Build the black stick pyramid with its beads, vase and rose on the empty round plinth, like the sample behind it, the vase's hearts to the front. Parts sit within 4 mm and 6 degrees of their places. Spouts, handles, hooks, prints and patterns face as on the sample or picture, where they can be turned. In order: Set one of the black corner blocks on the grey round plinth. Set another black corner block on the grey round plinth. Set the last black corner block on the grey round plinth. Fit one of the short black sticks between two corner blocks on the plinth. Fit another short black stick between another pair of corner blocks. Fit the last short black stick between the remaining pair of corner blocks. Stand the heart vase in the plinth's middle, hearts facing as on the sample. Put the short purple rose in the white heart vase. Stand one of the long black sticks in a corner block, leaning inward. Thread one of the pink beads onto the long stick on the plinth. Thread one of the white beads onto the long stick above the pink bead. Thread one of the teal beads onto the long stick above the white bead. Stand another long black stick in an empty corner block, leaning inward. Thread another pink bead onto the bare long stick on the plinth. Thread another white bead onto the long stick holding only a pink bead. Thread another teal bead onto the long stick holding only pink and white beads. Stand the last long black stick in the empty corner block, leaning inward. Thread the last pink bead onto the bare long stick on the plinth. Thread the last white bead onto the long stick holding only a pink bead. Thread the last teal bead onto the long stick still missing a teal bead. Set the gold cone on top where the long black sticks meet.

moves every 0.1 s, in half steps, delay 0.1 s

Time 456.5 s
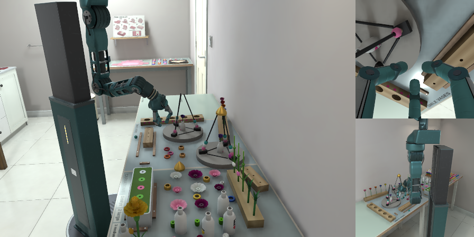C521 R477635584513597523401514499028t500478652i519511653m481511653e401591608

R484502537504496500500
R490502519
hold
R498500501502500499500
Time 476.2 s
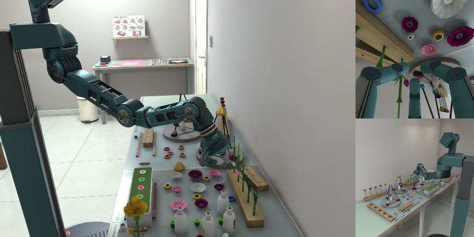C521 R536632472527587542450475583023t500480653i517510652m483510652e454590493

R500540500e500544500
R500540500e500544500
R500532500e500540500
R500516500e500524500
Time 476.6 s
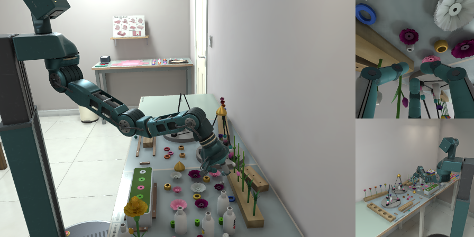C521 R536641472527587542450475583023t500480653i517510652m483510652e454600493

hold
hold
hold
hold
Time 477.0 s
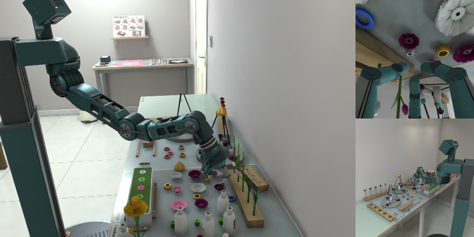C521 R536642472527587542450475583023t500480653i517510652m483510652e455603493

R501504502
R505512502498500501500
R510520501497500502500
R512526500497500502500
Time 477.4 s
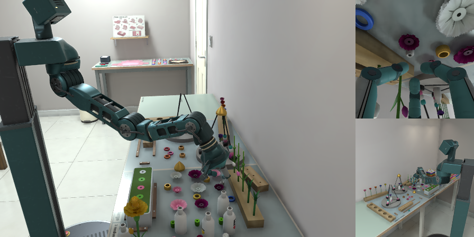C521 R536644472527587542450475583023t500480653i517510652m483510652e455602493

R512530500497502502500
R507526501
R503520501
R502518499
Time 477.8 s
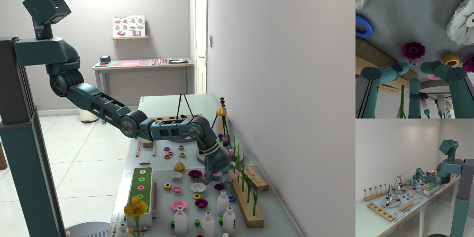C521 R538650472525588540451476584023t500480653i517510652m483510652e456600494

R503516501
hold
R498504501
hold
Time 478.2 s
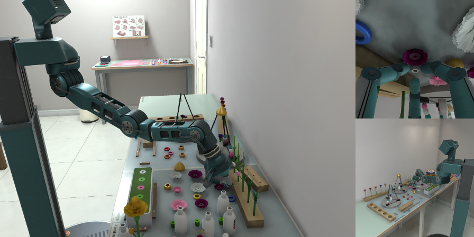C521 R539652472526588540451476584022t500480652i517510652m483510652e456600494

hold
R500502500
hold
hold
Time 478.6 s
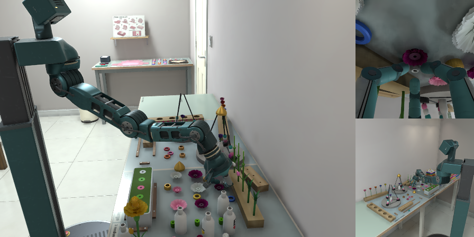C521 R539652472526588540451476584022t500480652i517510652m483510652e456600494

Rt500504500i497498500
Rt500507500
Rt500510500
R501500502t500509500i497498500
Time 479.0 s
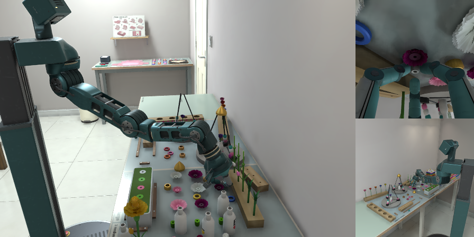C521 R539652472526588540451476584019t500484653i516509653m483510652e456600494

Ri495497499
Rt500504498i492496499
Rt500500496i490494497
Rt500496495i487493496
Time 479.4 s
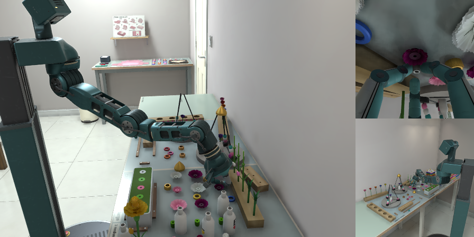C521 R539652472526588540451476584018t500487654i516509654m483510652e457600494

Rt500493495i487492493
Rt500496500i500500499
Rt500500503i507504502
hold
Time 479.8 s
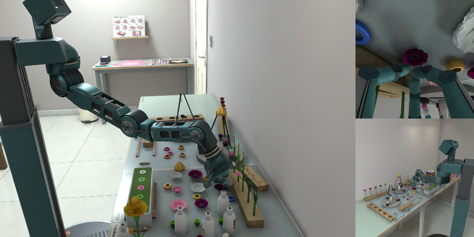C521 R539653472526588540451476584013t500482650i506503649m483510652e457600494

Rt500496502i512507503m498501501
R499494498496500497500i508505501m498501500
R497490499494500494500
R497488502491500491500
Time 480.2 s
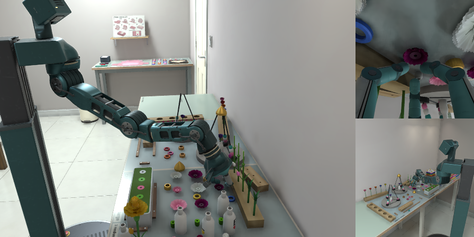C521 R539652472527588538451478585024t500479653i517510653m482511652e456601494

R497488504488500491500
R497492506486500492500
R498494505483498491500
R498496505482496492500
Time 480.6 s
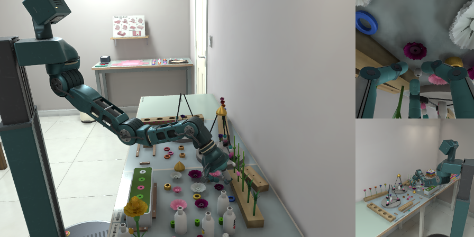C521 R538650473533590530450490586026t500478653i518511652m481511652e453610498

R498496505481496490500
R500496504481496490500
R500496504479498491500
R498496505480498493500
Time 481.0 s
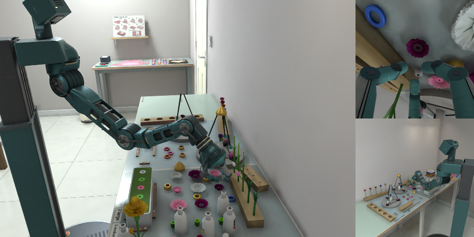C521 R538649473539591517447506585026t500478653i519511652m481511652e449617502

R498498505482496492500
R500496504481496490500
R500496504481496490500
R499498507480498493500
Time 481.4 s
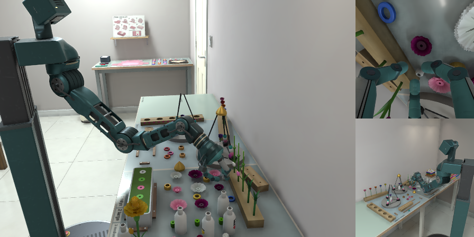C521 R538648474544590505446522581026t500478653i519511652m481511652e446623507

R499498507480498493500
R501498506481498495500
R500500504482500496500
R501500506480500497500
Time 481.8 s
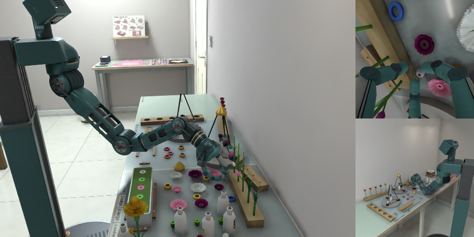C521 R538647475548587492447536576026t500478653i519511652m481511652e443628511

R501502506481500499500
R501502506481500499500
R502500508483500498500
R501500506483500498500
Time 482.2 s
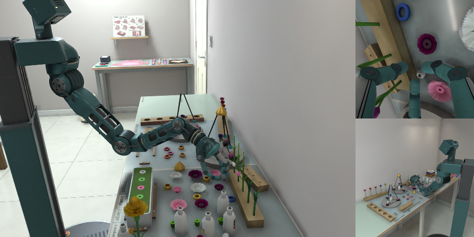C521 R539647476549585480447548570026t500478653i519511652m481511652e441630515

R503500505481500499500
R503502505481500499500
R501502506481500499500
R501502506481500499500
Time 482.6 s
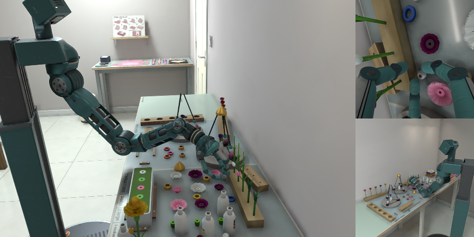C521 R539647477550581468448557563026t500478653i519511652m481511652e440632518

R501500506481500499500
R501500506486500499500
R500500504488500500500
R502500503491500500500
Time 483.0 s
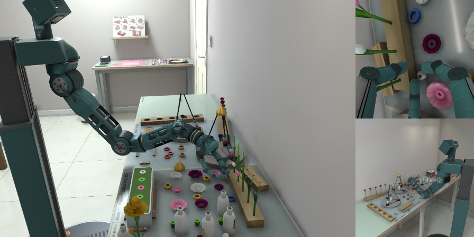C521 R539647478550576458448565555026t500478653i519511652m481511652e439633521

hold
hold
hold
R499506503502500499500
R500510504504500500500
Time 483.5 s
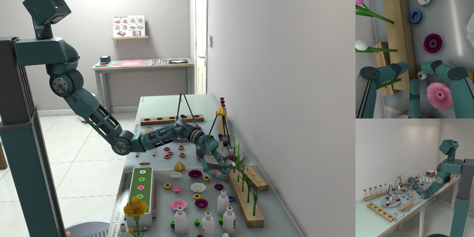C521 R540647478550575456448566554026t500478653i519511652m481511652e438634522

R500512504
R501512502
R500508500
R500502496497500502500
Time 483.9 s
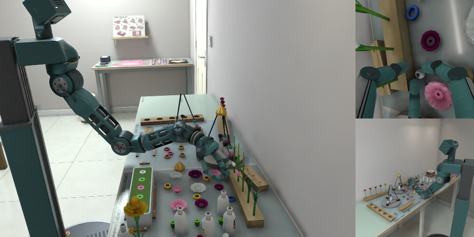C521 R540650479550575458448565555026t500478653i519511652m481511652e438634522

R500498496497500504500
R502498495497500504500
R502498495497502504500
R500500496497502504500
